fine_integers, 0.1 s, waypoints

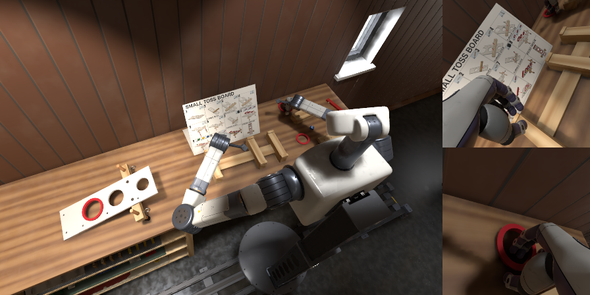R 670 -342 18, 0 -1 -100, 86 -51 1, 32, tips 15 23 124, 24 70 125, 6 70 125, -10 40 67, -21 40 59. L 449 205 212, 0 1 -100, -82 57 0, 15, tips 15 -32 124, 21 -61 125, 4 -62 126, -12 -62 121, -27 -64 109. Base. Camera -195 585 1362, 48 -27 -84, -41 -91 6
67038,-34225,1811,27181,15506,-91,3183,1482,2339,12428,2379,7034,12504,639,7011,12506,-981,4007,6658,-2094,3951,5912,44912,20472,21172,-14546,27781,69,1459,1483,-3190,12405,2127,-6143,12534,427,-6153,12550,-1247,-6164,12143,-2710,-6413,10877,0,0,0

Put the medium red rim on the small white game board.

67047,-34232,1651,27075,15560,-106,3173,1504,2364,12437,2376,7038,12502,636,7048,12516,-927,4039,6605,-2149,4021,5810,44903,20466,21188,-14539,27826,45,1576,1508,-3123,12405,2130,-6146,12533,346,-6179,12556,-1248,-6160,12145,-2705,-6410,10879,0,40,1
